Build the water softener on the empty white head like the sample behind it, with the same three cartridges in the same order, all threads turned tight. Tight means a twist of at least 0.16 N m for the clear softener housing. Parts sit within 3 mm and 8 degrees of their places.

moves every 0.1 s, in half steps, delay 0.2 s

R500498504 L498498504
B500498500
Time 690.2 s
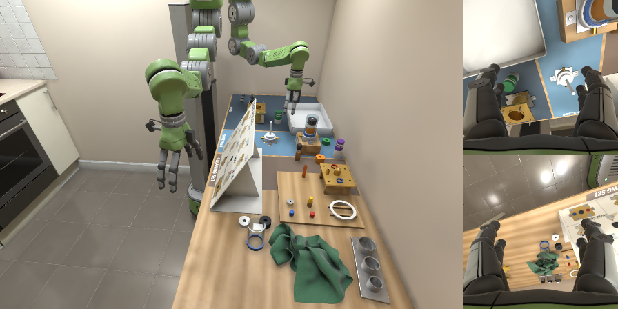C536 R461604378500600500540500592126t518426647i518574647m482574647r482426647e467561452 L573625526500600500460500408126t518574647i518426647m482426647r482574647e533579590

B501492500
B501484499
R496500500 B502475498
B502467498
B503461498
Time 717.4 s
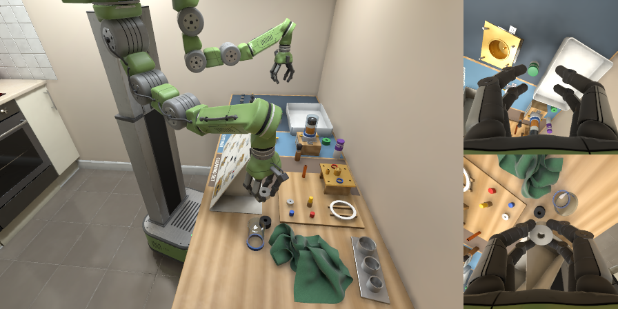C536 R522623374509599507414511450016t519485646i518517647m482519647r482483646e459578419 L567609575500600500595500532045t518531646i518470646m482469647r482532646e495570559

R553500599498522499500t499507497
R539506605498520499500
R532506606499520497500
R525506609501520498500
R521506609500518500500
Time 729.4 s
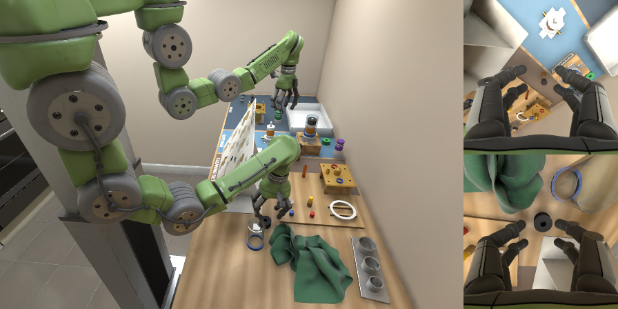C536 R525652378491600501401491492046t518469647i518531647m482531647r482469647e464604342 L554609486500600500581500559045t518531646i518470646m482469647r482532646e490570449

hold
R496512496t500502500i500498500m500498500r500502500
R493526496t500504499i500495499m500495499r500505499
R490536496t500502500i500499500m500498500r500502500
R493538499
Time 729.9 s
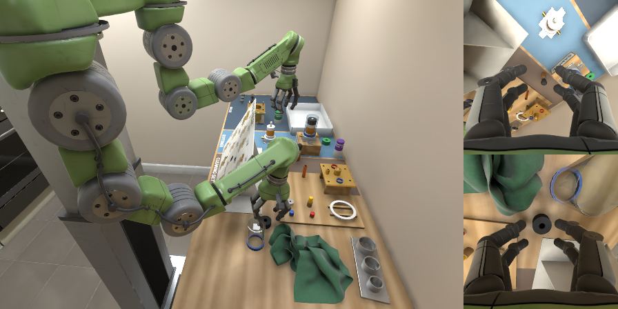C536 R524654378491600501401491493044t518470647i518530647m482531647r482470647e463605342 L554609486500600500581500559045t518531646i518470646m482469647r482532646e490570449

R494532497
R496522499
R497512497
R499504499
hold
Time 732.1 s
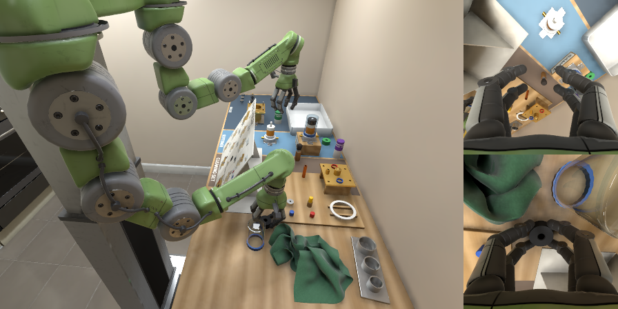C536 R523662377491600501401491493018t519483646i518517646m482518646r482483646e461608341 L554609486500600500581500559045t518531646i518470646m482469647r482532646e490570449

R503484503501500501500r500515494
R510466507
R526448514
R537436522
R547426532
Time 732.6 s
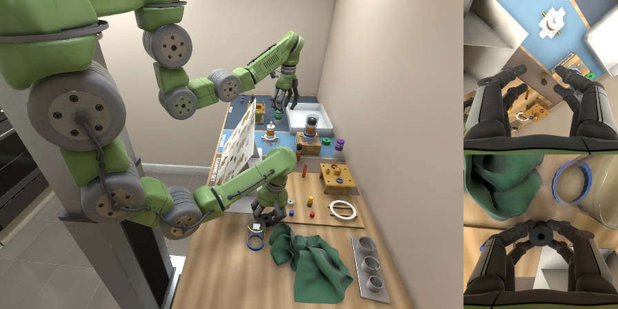C536 R524660378490599501401490493016t519484646i518517646m482518646r482483646e463607342 L554609486500600500581500559045t518531646i518470646m482469647r482532646e490570449

R553424538499500499500
R556426543
R554430547
R553432552501500499500
R550436557
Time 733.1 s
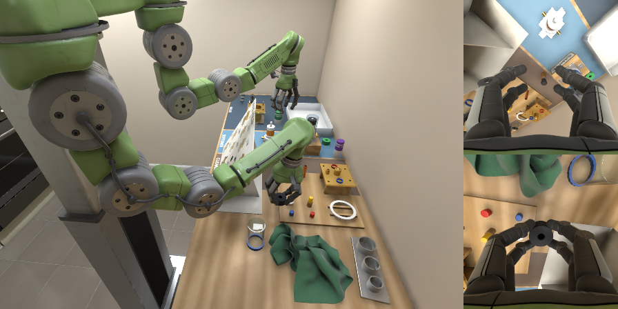C536 R537642387490600501401490493016t519484646i518517646m482518646r482483646e477596350 L554609486500600500581500559045t518531646i518470646m482469647r482532646e490570449

R545444569
R535454579
R522466583
R509478582
R502488564
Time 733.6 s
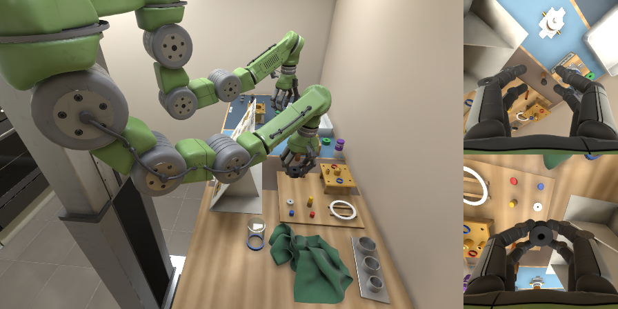C536 R550627404490600501401490493016t519484646i518517646m482518646r482483646e492581363 L554609486500600500581500559045t518531646i518470646m482469647r482532646e490570449

R498492542
R496498521
hold
hold
hold
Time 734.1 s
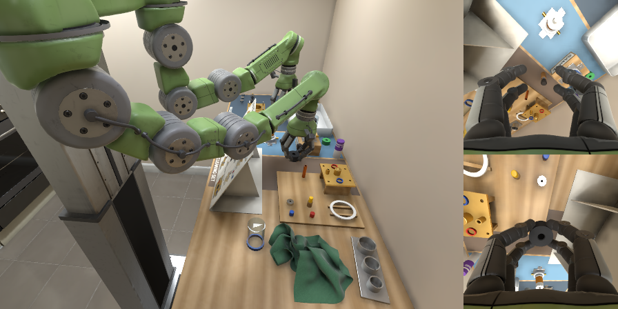C536 R552624419491600501401491493016t519484646i518517646m482518646r482483646e496574372 L554609486500600500581500559045t518531646i518470646m482469647r482532646e490570449

R497498497
B499503499
B497508497
B495514495
B493520493
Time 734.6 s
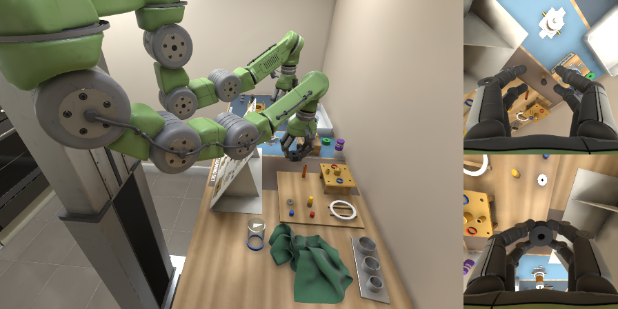C536 R552624419491600501401491493016t519484646i518517646m482518646r482483646e496574372 L554609486500600500581500559045t518531646i518470646m482469647r482532646e490570450

B490526491
B488532489
B487537487
B486541485
B484545484
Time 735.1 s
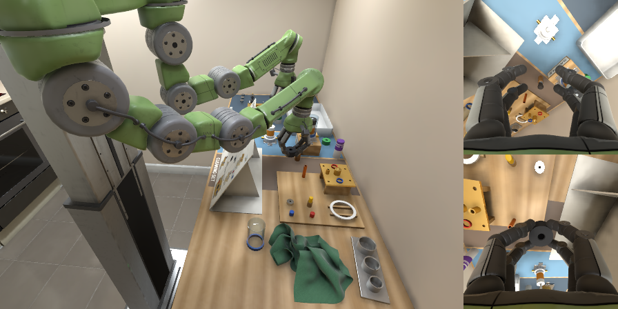C536 R550624427491600502401491495016t519484646i518517646m482518646r482483646e493574382 L554609494500600500583500556045t518531646i518470646m482469647r482532646e489570459

B483549482
B482552481
B481555480
B480557480
B479559479
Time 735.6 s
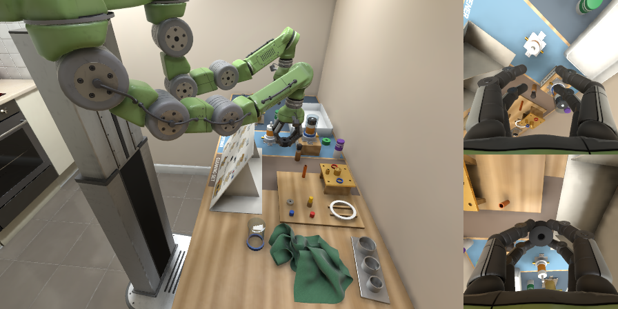C536 R547624444491600502400491502016t519484646i518517646m482518646r482483646e488574403 L556609511500600500586500551045t518531646i518470646m482469647r482532646e488570480

B479560478
B479561478
B479560478
B479559479
B480558479
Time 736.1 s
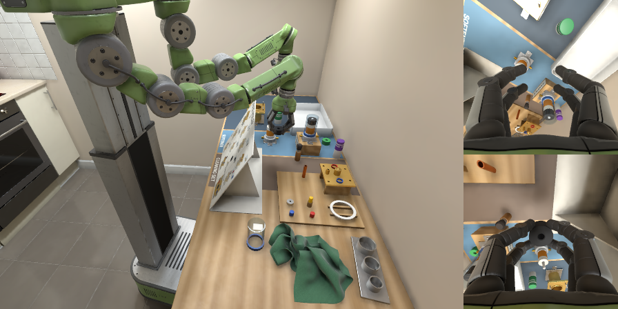C536 R546624465491600503401491508016t519484646i518517646m482518646r482483646e483574430 L558609530500600500589500545045t518531646i518470646m482469647r482532646e490570507

B481556480
B481553481
B482550482
B484547483
B485543485
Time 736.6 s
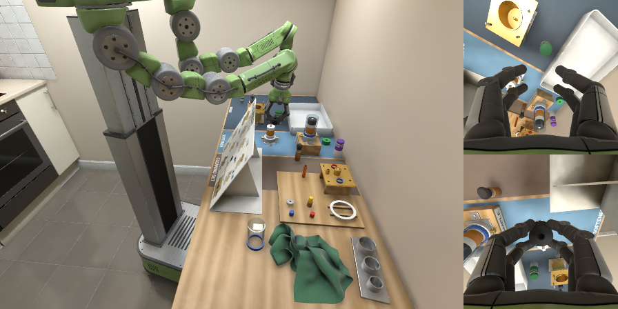C536 R546624489491600503402491517016t519484646i518517646m482518646r482483646e480574456 L564609553500600500593500538045t518531646i518470646m482469647r482532646e493570533

B487538487
B488533488
B490527489
B492522492
B494516494
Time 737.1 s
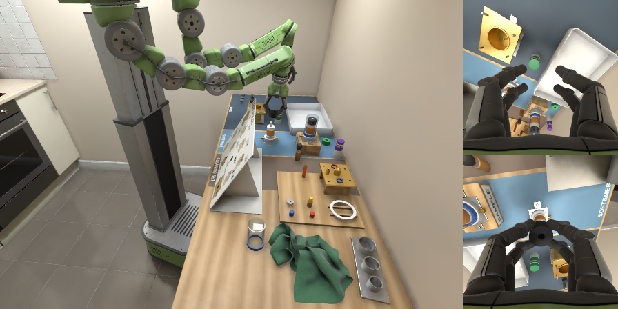C536 R547624505492600504403491522016t519484646i518517646m482518646r482483646e480574476 L568609568500600499595500533045t518531646i518470646m482469647r482532646e496570551

B496511496
hold
hold
hold
hold
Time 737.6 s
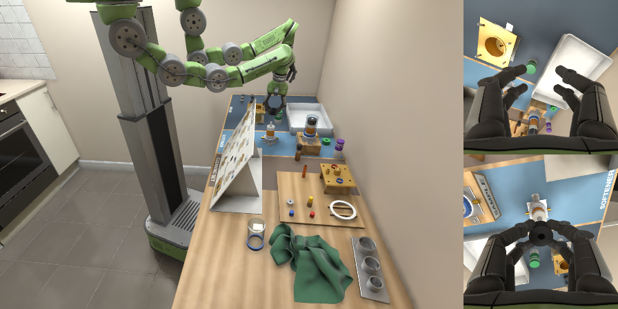C536 R547624510492600504403491524016t519484646i518517646m482518646r482483646e480574483 L570609573500600500595500531045t518531646i518470646m482469647r482532646e498570558

hold
hold
R496514504
R494532504499500497500
R492540503
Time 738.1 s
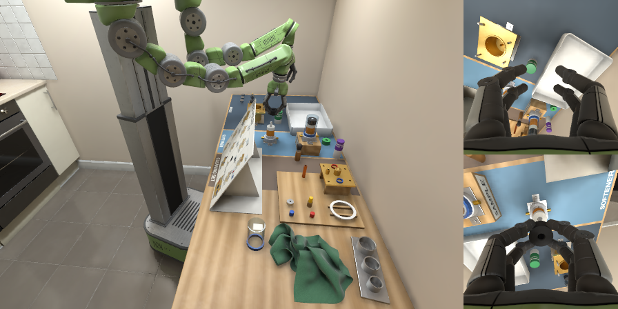C536 R547624510492600504403491524016t519484646i518517646m482518646r482483646e480574483 L570609573500600500595500531045t518531646i518470646m482469647r482532646e498570558

R492536503499500497500
R495520502
R496506500
hold
hold
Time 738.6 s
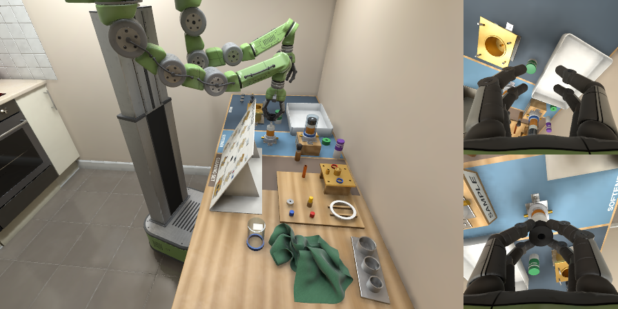C536 R546632511493600503403492524016t519484646i518517646m482518646r482483646e478578483 L570609573500600500595500531045t518531646i518470646m482469647r482532646e498570558

R496506500
R496516500
R496520498
R496520498
R496526498
